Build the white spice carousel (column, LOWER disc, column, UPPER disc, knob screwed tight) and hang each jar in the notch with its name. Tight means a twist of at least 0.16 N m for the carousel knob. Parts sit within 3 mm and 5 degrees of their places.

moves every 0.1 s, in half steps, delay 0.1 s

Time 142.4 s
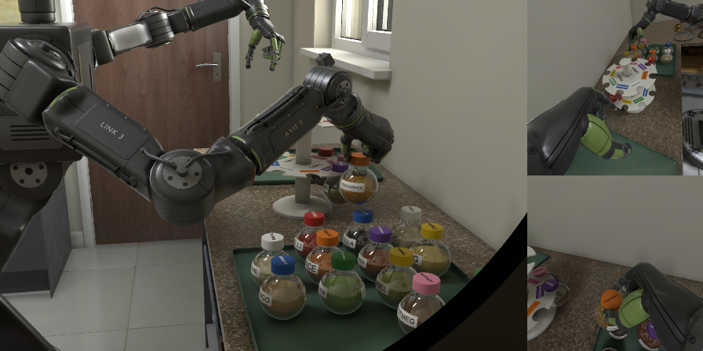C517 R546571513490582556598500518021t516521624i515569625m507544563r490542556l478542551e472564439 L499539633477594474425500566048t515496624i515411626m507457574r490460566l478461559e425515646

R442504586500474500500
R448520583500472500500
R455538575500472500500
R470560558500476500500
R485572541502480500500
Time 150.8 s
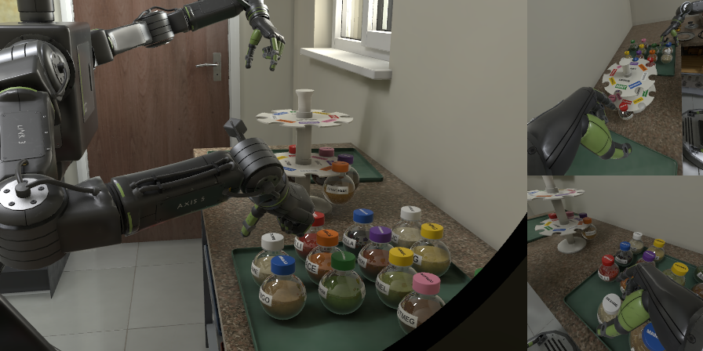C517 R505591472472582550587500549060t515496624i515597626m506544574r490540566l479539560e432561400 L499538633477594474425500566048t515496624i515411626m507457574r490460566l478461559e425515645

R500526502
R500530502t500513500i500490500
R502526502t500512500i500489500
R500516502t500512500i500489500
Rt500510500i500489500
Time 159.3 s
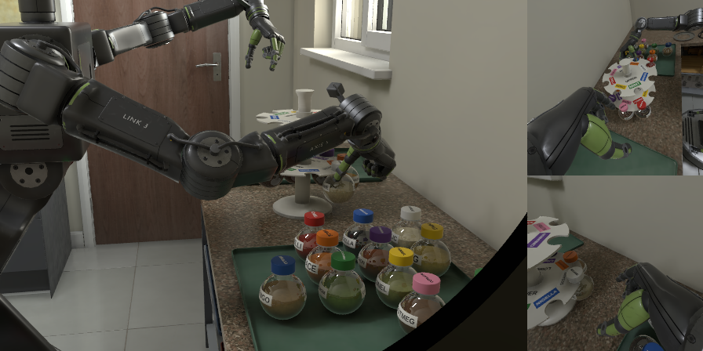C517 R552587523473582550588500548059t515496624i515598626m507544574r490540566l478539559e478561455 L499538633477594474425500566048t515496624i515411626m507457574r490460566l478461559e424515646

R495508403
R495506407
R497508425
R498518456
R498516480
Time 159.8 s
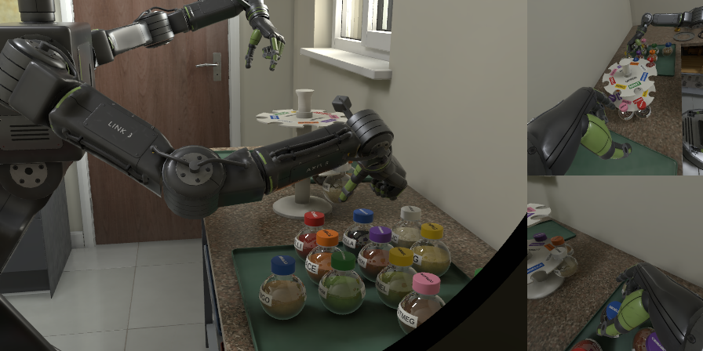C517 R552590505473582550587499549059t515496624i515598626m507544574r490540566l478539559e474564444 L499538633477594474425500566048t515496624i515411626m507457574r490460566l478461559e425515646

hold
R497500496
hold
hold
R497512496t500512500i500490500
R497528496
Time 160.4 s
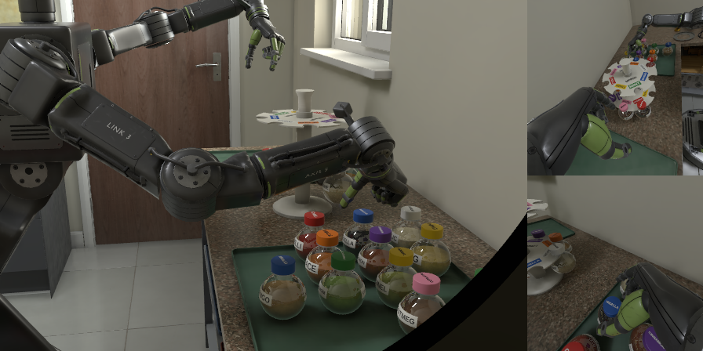C517 R552591504473582550587499549059t515497624i515597626m507544574r490540566l478539559e474564444 L499539633477594474425500566048t515496624i515411626m507457574r490460566l478461559e425515646

R497534494t500511500i501492499
R499528494t500511500i501492499
R497516496t500511500i500490500
Rt500510500i500488500
Rt500509500i500488500
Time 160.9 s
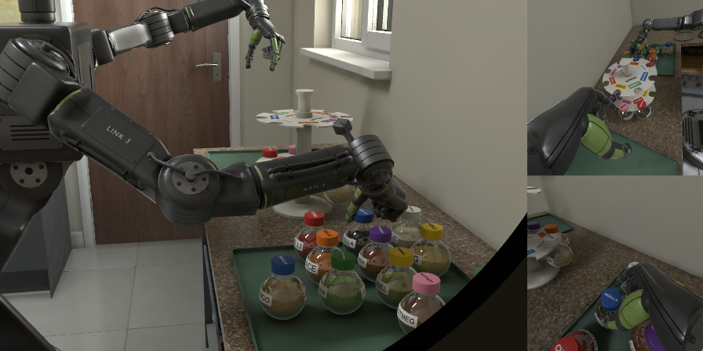C517 R551598503472582550587500549030t515516625i515579625m507544574r490540566l478539559e473567444 L499539633477594474425500566048t515496624i515411626m507457574r490460566l478461559e425515646

Rt500508500i500488500
Rt500509500i500492500
Rt501505499i501494499
Rt501512496i502487496m500500497r500500497l501500498
Rt502518495i503480494
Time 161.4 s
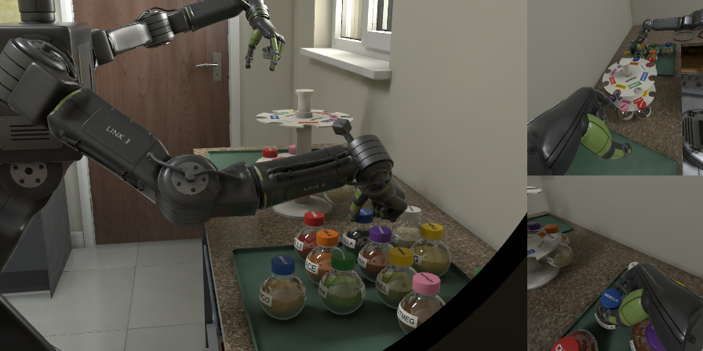C517 R551598503473582550587500549021t515521625i515572626m507544574r490540566l478539559e473567444 L499539633477594474425500566048t515496624i515411626m507457574r490460566l478461559e425515646

R498494498i502482495m500500497r500500497l501501497
R498480500t501521495i502480495m500500497r500500497
R495466505t502521495m500500497r500500497l500500498
R482460526m500500497r500500497l500500498
R468462549
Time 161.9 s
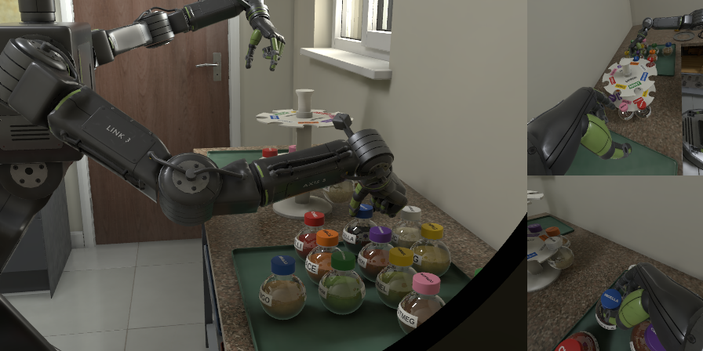C517 R551594505473582550587500549020t515522624i515570625m507544568r490540561l479540555e473566444 L499539633477594474425500566048t515496624i515411626m507457574r490460566l478461559e424515646

R457474567i503480494m500500497r500501497l500501498e496506503
R451484578502502500500
R450488580m500500497l500501498
R452490580
R455492577m500501498r499501499l500501498
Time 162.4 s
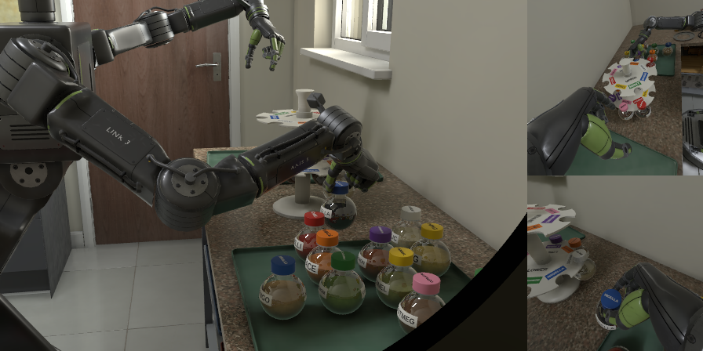C517 R539589525473582550588500548020t515521624i515570625m507544564r490541557l478541552e472569446 L499539633477594474425500566048t515496624i515411626m507457574r490460566l478461559e424515646

R462492572
R476492555
R486494535r500502499
R493496516
hold
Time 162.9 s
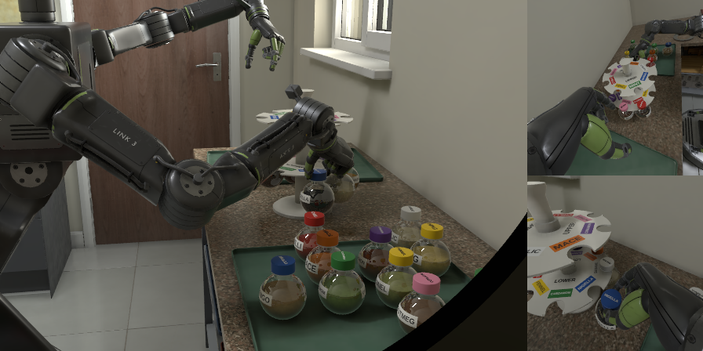C517 R532588540473582550588500548021t515521624i515570625m507545563r490543556l478542551e472571453 L499539634477594474425500566048t515496624i515411626m507457574r490460566l478461559e425515646

R499496496500502500500
hold
R497498496
R496498501
R494496511
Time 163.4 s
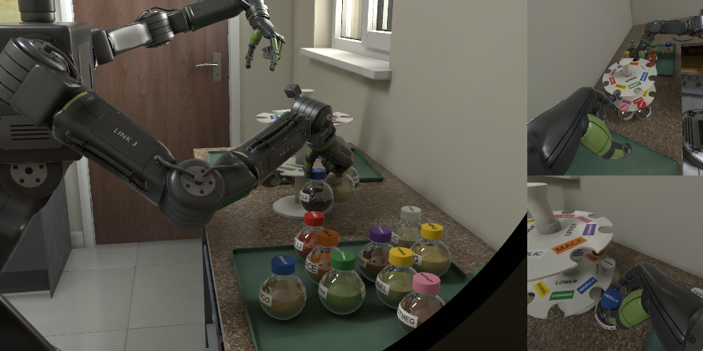C517 R532588540473582550588500547021t515521624i515570625m507545563r490543556l478542551e472571453 L499539633477594474425500566048t515496624i515411626m507457574r490460566l478461559e425515646

R490494524
R489496530
R494498532
R507498527
R518496523
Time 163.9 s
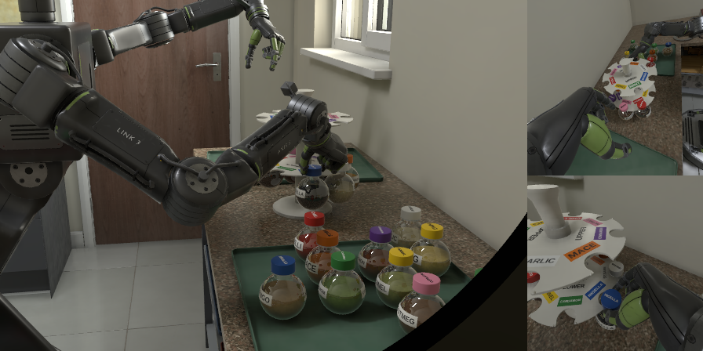C517 R531588548473582550588500547021t515521624i515570625m507545563r490543556l478542551e474570459 L499539633477594474425500566048t515496624i515411626m507457574r490460566l478461559e425515646

R538496519
R555496522
R558496530500500498500
R553496535
R538496532
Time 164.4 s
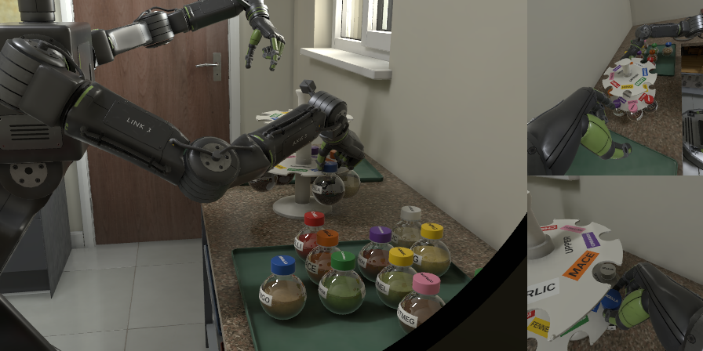C517 R545588557472582550588500548021t515521624i515570625m507545563r490543556l478542551e479562474 L499539633477594474425500566048t515496624i515411626m507457574r490460566l478461559e425515646

R523496524
R508498509
R500500498
R497502494
R497502494t501521495
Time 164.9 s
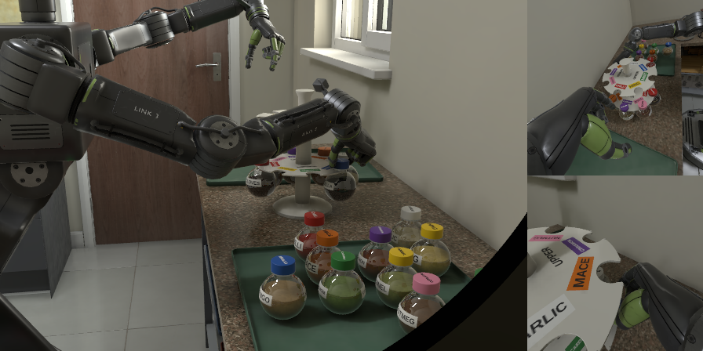C517 R548588560473582550588500547021t515521624i515570625m507545563r490543556l478542551e480559479 L499538633477594474425500566048t515496624i515411626m507457574r490460566l478461559e424515646

R497500496
hold
hold
hold
Rt500511498i501490498
Rt501500500i500499500
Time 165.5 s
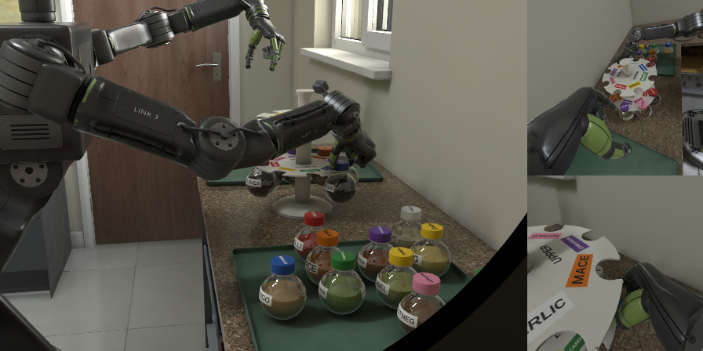C517 R548589560473582550588500547021t515521624i515570625m507545563r490543556l478542551e479559479 L499539633477594474425500566048t515496624i515411626m507457574r490460566l478461559e424515646

Rt500498500i500502500
Rt500496500i500504500
Rt500491500i500511500m500499503r500499502l500499501
Rt500479500i500522500m500499507r500496504l501497503
Rt500480500i500521500m500498507r500499505l500499504
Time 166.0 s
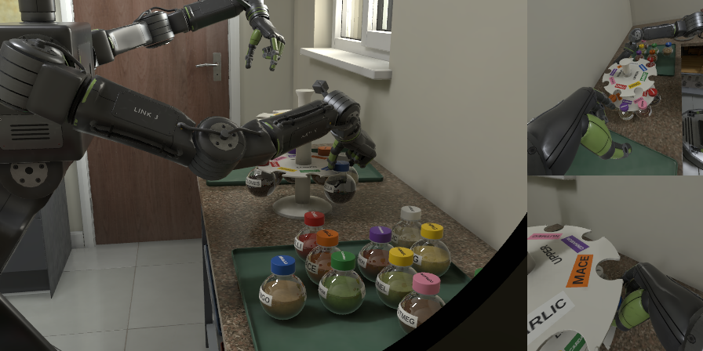C517 R548589560473582550588500547033t515513625i514579626m507544564r490542557l478541551e479559479 L499539633477594474425500566048t515496624i515411626m507457574r490460566l478461559e424515646

Rm499500506r500499503l500499503
Rm499500505r500500502l501499505
Ri501501500r500500502
R502492489m500500502r500500502l501500504
R512482477r500500502l500500502
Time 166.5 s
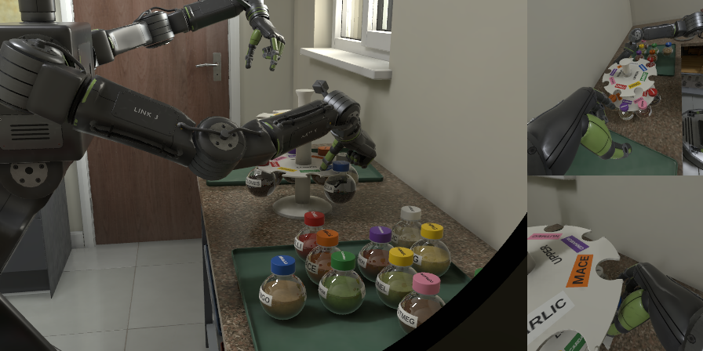C517 R549588560473582550588500547059t515496624i515597626m506543574r490541563l479539558e480559479 L499539633477594474425500566048t515496624i515411626m507457574r490460566l478461559e424515646

R516476454r500500502
R511478427r500500502
R499486407r500500502
R487496397e491520416
R481502394
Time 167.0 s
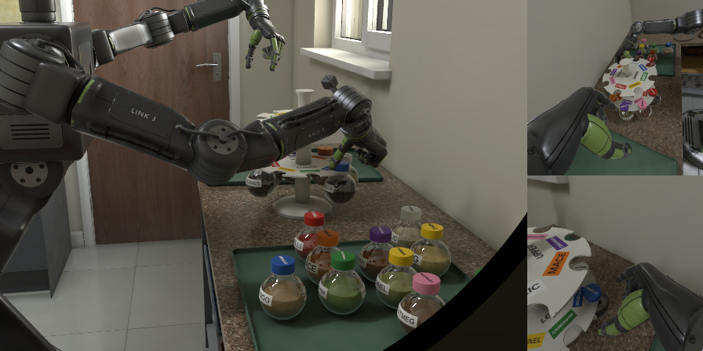C517 R551584543474582550588499547059t515496624i515597626m506543574r490541565l478539560e479561463 L499539633477594474425500566048t515496624i515411626m507457574r490460566l478461559e424515646

R479504394500498502500
R477504396
R479504396
R479504394
R478502392
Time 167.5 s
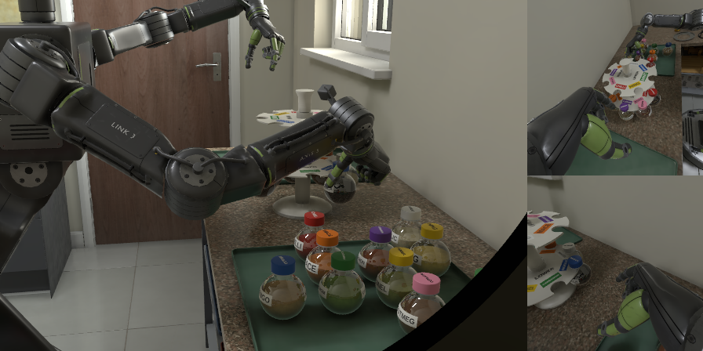C517 R546586514473582550588500548059t515496624i515597626m506543574r490541566l479539560e472566442 L499539633477594474425500566048t515496624i515411626m507457574r490460566l478461559e424515646

R478504392
R479504394500498502500
R481504394
R481504394
R479504394
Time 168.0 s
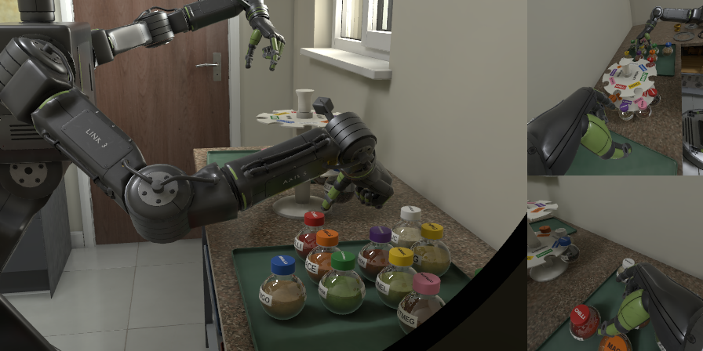C517 R540587482473582550588500548059t515496624i515597626m506543574r490541566l479539560e462566425 L499539633477594474425500566048t515496624i515411626m507457574r490460566l478461559e425515646

R479504396
R479504398500498502500
R480504400
R483508420
R489516451e489492486
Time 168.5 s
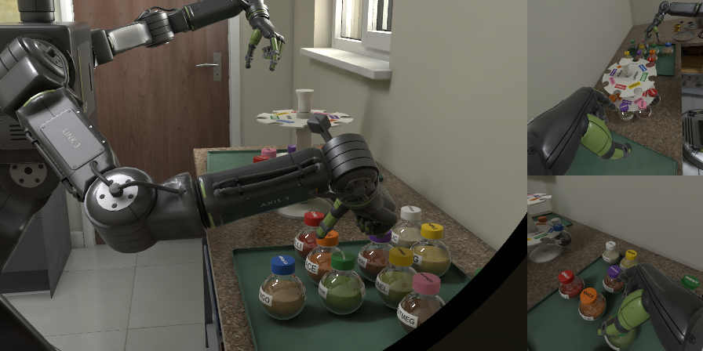C517 R535588457472582550587500549059t515496624i515597626m506543574r490541566l479539560e455563415 L499538633477594474425500566048t515496624i515411626m507457574r490460566l478461559e425515646

R494516477
R497506492
R498500498
hold
hold
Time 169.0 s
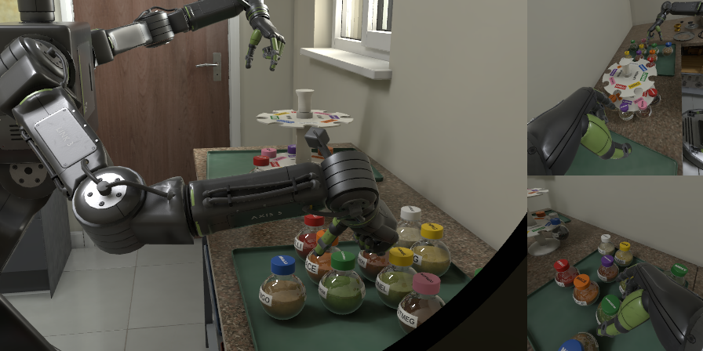C517 R534591452472582550587500549059t515496624i515597626m506543574r490541566l479539560e454563414 L499538633477594474425500566048t515496624i515411626m507457574r490460566l478461559e425515646

hold
hold
R498496502
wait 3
R496514503t501511500i500489500
R496528503
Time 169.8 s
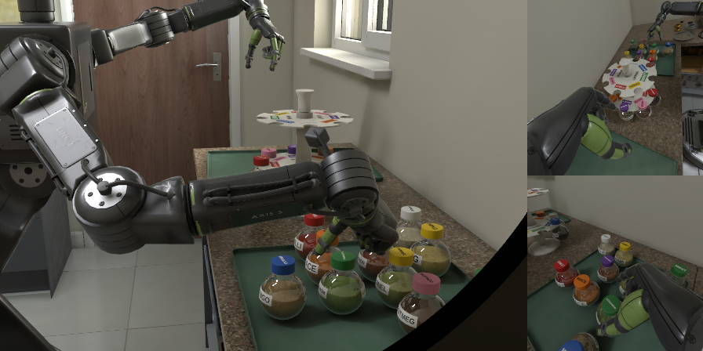C517 R535592453472582550587500549055t515499625i515594626m506543574r490541566l479539560e454563414 L499538633477594474425500566048t515496624i515411626m507457574r490460566l478461559e425515646

R498532502t500510500i500490500
R498528502t500510500i500490500
R496518503t500510500i500490500
Rt500509500i500490500
Rt500509500i500487500
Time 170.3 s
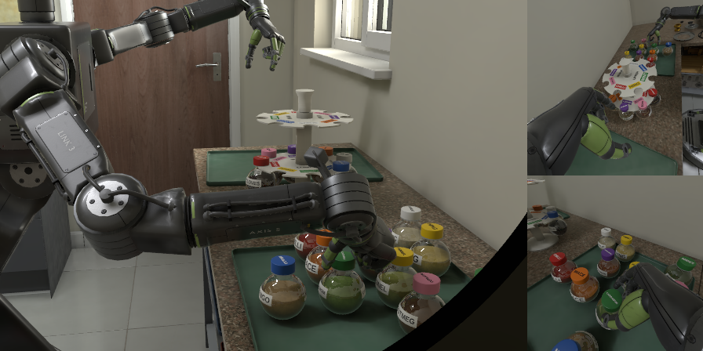C517 R534598453472582550587500549027t515517625i515575626m506543574r490541566l479539560e453566415 L499538633477594474425500566048t515496624i515411626m507457574r490460566l478461559e425515646

Rt500509500i500487500
Rt500510499i500492499
Rt500503499i500494498
Rt501511497i502486496m500500498r500500498l500501498
Rt502518495i503479493m500500497r500500497l501500497
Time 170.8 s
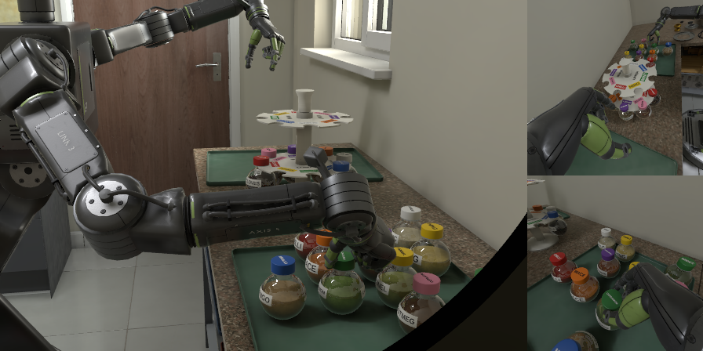C517 R534598453472582550587500549022t515519625i515569626m506543573r490541565l478539559e453565415 L499538633477594474425500566048t515496624i515411626m507457574r490460566l478461559e425515646

R498494498t502521495i503480494m500500497r500500497l501501497
R498480500t502522495i503479494m500500497r500500497l501501497
R498460500m500500497r500500497
R499436504m500500497r500500497l500500498
R500416510m500500497r500500497l500500498
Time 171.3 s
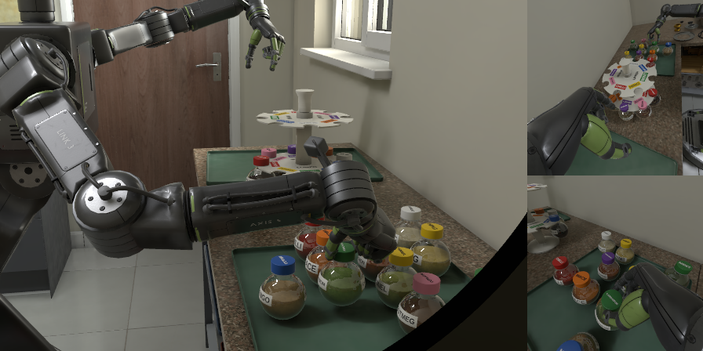C517 R534590454472582550587500549021t515519624i516568626m506544568r490541560l479540555e454563414 L499538633477594474425500566048t515496624i515411626m507457574r490460566l478461559e425515646

R499410527
R498416547m500500497r500501497l500501498
R496434570502502500500
R497454586
R497472594m500501498r499501499l500501499
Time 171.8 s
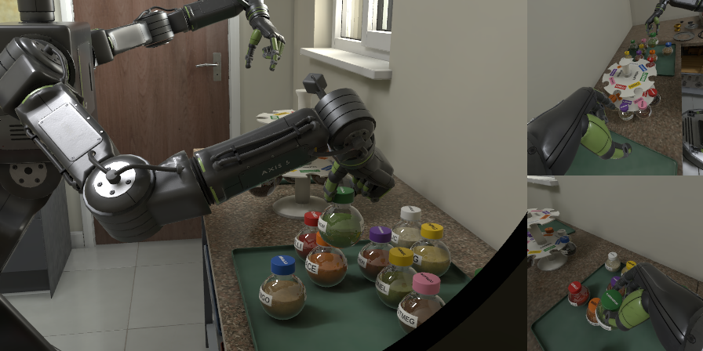C517 R534571469472582550588500548021t515519624i516568626m506544565r490541557l478541552e459559416 L499538633477594474425500566048t515496624i515411626m507457574r490460566l478461559e425515646

R498486598e526504530
R496494598500500498500
R496496598
R498496598
R498496598
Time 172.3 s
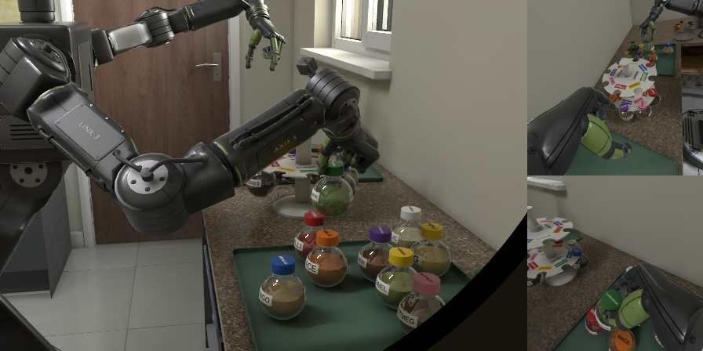C517 R534570496472582550587500548022t515519624i516568626m506545563r490542556l478542551e466561426 L499539633477594474425500566048t515496624i515411626m507457574r490460566l478461559e425515646

R497496596
R495498596
R495502596
R495508594
R496524588502502498500
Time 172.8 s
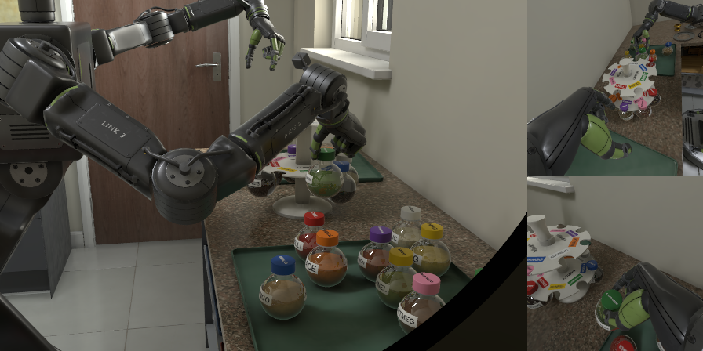C517 R533571523472582550587500548022t515519624i516568626m506545563r490542556l478542551e473563442 L499539633477594474425500566048t515496624i515411626m507457574r490460566l478461559e425515646

R496542578
R494562556
R493568538
R493552528
R494526523
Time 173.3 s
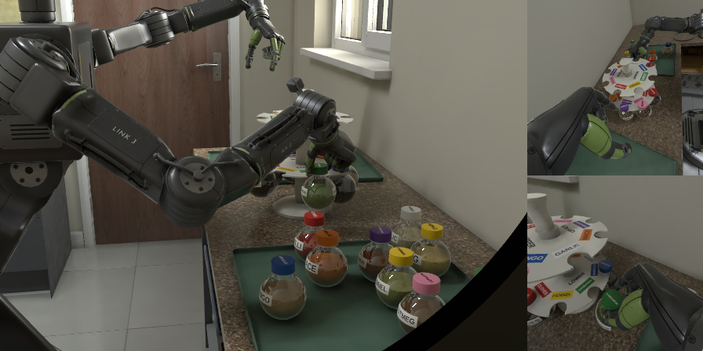C517 R533587539473582551588500548022t515519624i516568626m506545563r490542556l478542551e472570452 L499539633477594474425500566048t515496624i515411626m507457574r490460566l478461559e424515646

R496508513
hold
hold
hold
hold
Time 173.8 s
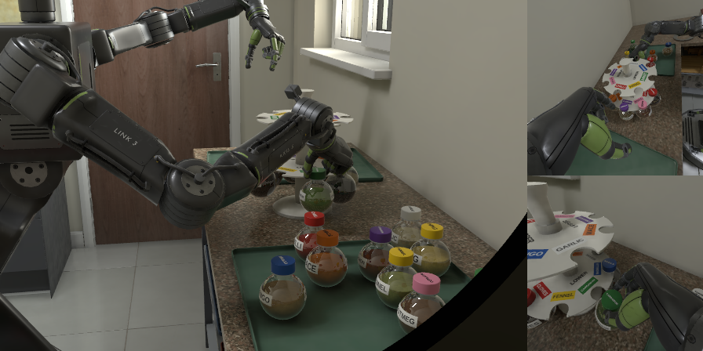C517 R532588541473582551588500547022t515519624i516568626m506545563r490542556l478542551e472571453 L499539633477594474425500566048t515496624i515411626m507457574r490460566l478461559e424515646

hold
R499498494
hold
hold
R498496498t503522495r500501499
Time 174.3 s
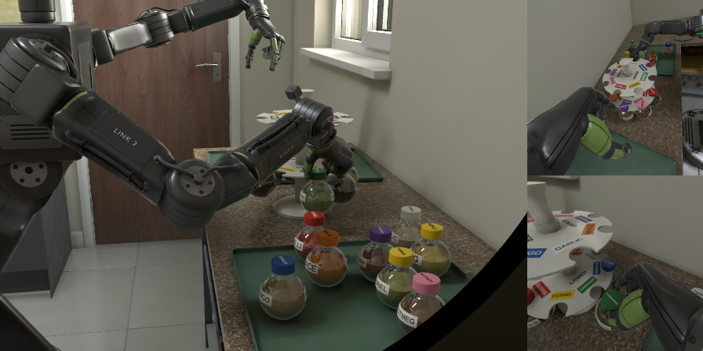C517 R532588540473582551588500547022t515519624i516568626m506545563r490542556l478542551e472571453 L499539633477594474425500566048t515496624i515411626m507457574r490460566l478461559e424515646

hold
R498496500
R494496513
R493496526
R492496532
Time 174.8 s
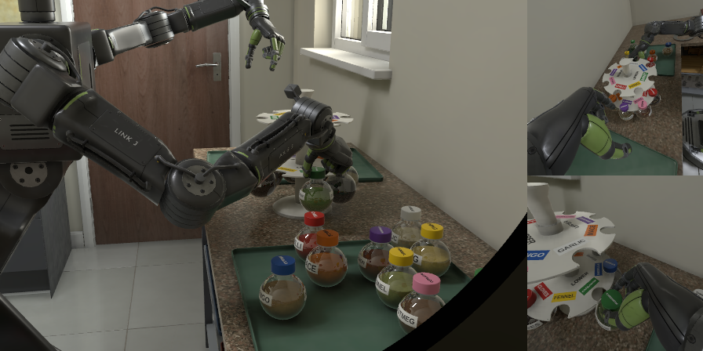C517 R532588543473582551588500548022t516519624i516568626m506545563r490543556l478542551e473571455 L499539633477594474425500566048t515496624i515411626m507457574r490460566l478461559e424515646

R494498534
R501498530
R511496526
R533496523
R553496523500500498500
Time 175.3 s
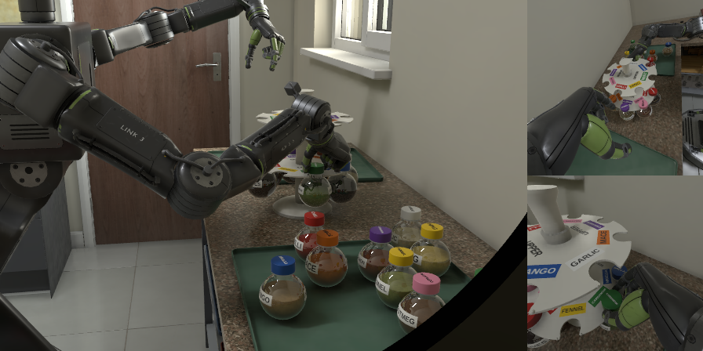C517 R535588552473582551588500548022t516519624i516568626m506545563r490543556l478542551e475569463 L499539633477594474425500566048t515496624i515411626m507457574r490460566l478461559e425515646

R558496528
R551496535
R538496532
R523496524
R508498511
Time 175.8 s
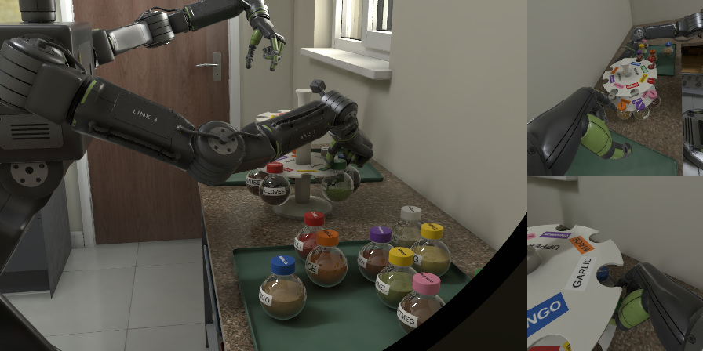C517 R548588561473582551588500548022t516519624i516568626m506545563r490543556l478542551e479559479 L499539634477594474425500566048t515496624i515411626m507457574r490460566l478461559e424515646

R498500498
R497502494
R497504496
hold
hold
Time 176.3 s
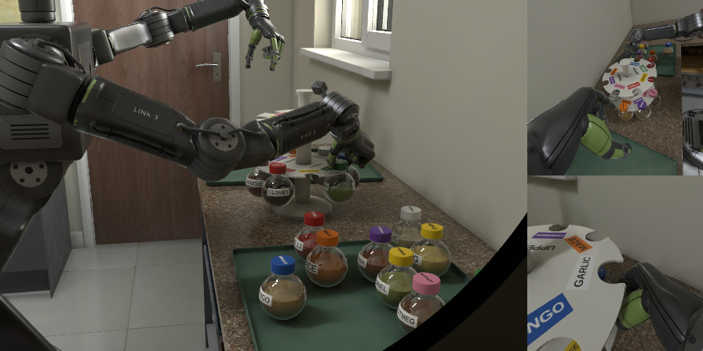C517 R548589561473582551588499547022t516519624i516568626m506545563r490543556l478542551e479559479 L499538633477594474425500566048t515496624i515411626m507457574r490460566l478461559e424515646

R497496496
hold
hold
hold
Rt501511498i501490497
Rt501500500i500499500
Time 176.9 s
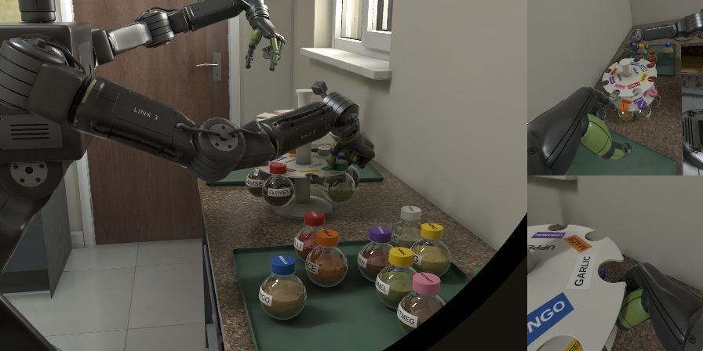C517 R548589561473582551588499547022t516519624i516568626m506545563r490543556l478542551e479559479 L499539633477594474425500566048t515496624i515411626m507457574r490460566l478461559e424515646

Rt500498500i500502500
R497496496t500496500i500504500
Rt500491500i501513500m500499503r500499502l500499501
Rt499480500i500524499m500500506r501497503l501498505
Rt500481500i500523500m500500506r500498506l500499503
